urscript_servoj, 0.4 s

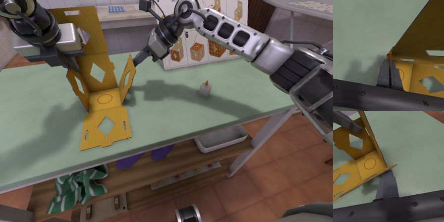R joints 80 31 -67 82 -77 62 -32, 554 -16 95, 19 74 -64, 97 -25 0, 0. L joints 125 36 -115 104 -93 70 73, 527 152 115, 51 4 -86, 9 -100 0, 1. Torso joints 239. Base. Camera 118 -19 313, 67 -16 -72, -23 -97 0
servoj([1.3896, 0.5447, -1.1647, 1.4252, -1.3457, 1.0842, -0.5528]) # right
rq_move(255) # right
servoj([2.1788, 0.6235, -2.0068, 1.8126, -1.6253, 1.2135, 1.2656]) # left
rq_move(252) # left
set_torso([0.239])
set_base([0.000, 0.000, 0.0000])

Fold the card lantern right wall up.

servoj([1.4556, 0.4445, -1.2142, 1.4089, -1.3769, 1.0469, -0.4474]) # right
servoj([2.1725, 0.6215, -2.0036, 1.7969, -1.6132, 1.2126, 1.2529]) # left
rq_move(255) # left
